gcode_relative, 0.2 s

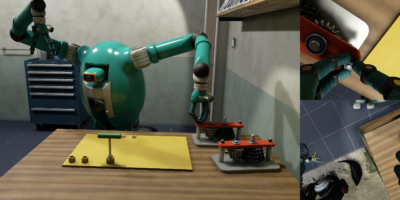R 314 -198 402, 0 0 -100, 0 100 0, 126, tips 0 -75 146, 12 74 147, -12 74 147. L 163 612 110, 0 0 -100, 80 -60 0, 1, tips 0 12 145, 12 -7 146, -12 -6 146. Base. Camera 1348 933 507, -87 -42 -24, -44 90 1

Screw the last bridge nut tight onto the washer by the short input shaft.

T2 G91 G1 X-1.0 Y0.0 Z0.0 A0.0 B0.1 C-25.2 S0.0
